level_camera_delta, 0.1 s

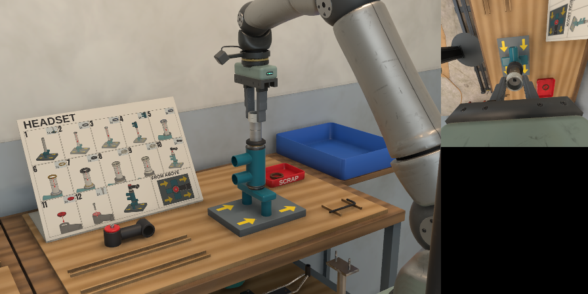R 75 306 1200, 0 100 0, -52 0 85, 35. Camera 581, -1 30 95, 100 3 0

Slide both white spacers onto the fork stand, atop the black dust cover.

R500514500500500500490
